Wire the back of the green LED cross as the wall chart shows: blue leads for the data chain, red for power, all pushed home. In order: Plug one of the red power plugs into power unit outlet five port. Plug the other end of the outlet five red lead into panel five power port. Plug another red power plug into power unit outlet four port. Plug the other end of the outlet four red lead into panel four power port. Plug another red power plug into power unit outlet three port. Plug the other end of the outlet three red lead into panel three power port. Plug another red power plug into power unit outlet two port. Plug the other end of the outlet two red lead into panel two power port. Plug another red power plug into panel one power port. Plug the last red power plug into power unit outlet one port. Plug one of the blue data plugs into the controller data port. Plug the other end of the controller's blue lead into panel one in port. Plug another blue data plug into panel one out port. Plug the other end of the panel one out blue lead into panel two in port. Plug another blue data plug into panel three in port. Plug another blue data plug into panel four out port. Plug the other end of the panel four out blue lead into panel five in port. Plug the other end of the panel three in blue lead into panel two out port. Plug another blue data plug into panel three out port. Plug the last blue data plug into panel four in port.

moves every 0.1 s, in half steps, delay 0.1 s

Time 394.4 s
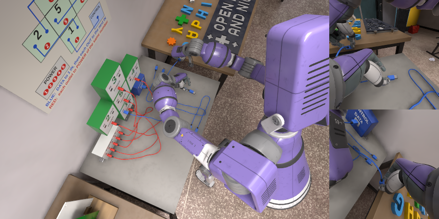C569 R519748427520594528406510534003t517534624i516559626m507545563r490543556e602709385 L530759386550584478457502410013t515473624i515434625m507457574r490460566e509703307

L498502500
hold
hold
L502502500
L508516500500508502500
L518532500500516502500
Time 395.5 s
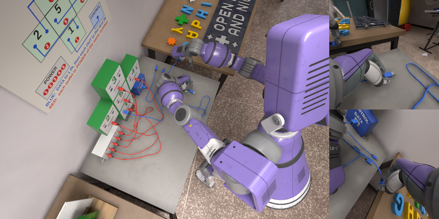C569 R519748427520594528406510534003t517534624i516559626m507545563r490543556e602709385 L535768386546584473446502416013t515473624i515434625m507457574r490460566e521699318

Lt500499500e506494507
hold
hold
Lt498500500
hold
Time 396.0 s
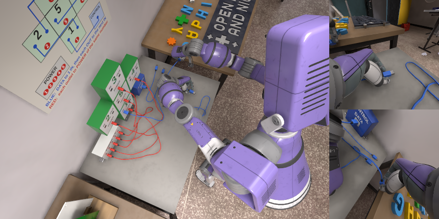C569 R519748427520594528406510534003t515534624i516559626m507545563r490543556e602709385 L535769385546585472446502416012t516473624i515434625m507457574r490460566e522699319

Lt498498500i500503500
Lt499496500i501505500
Li501506500
Lt499495500i501506500
Lt498495500i500505500
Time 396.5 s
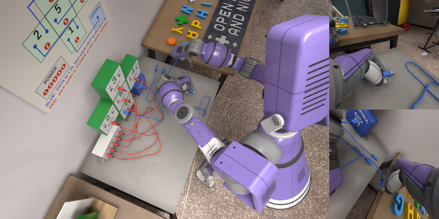C569 R519748427520594528406510534003t515534624i516559626m507545563r490543556e602709385 L535769385546584472446502416009t517471624i516438626m507457574r490460566e522699319

Lt498495500i500506500
Lt498497500i500503500
Lt499491497i501508497r500500499
Lt500483494i503515493m500500497r500500497
Lt501477491i504521490
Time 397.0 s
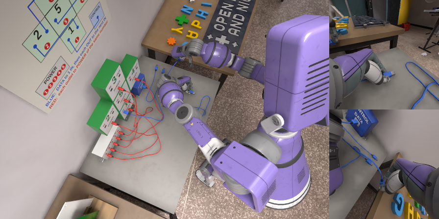C569 R519748427520594528406510534003t515534624i516559626m507545563r490543556e602709385 L535769385546584472446502416004t517469625i516443626m507457574r490460566e522699319

Lm500500497r500500497
Lt500478492m500500497r500500497
L500500500m500500497
L498490502m500500497r500500497
L497476505t500482494i502517493m500500497r500500497
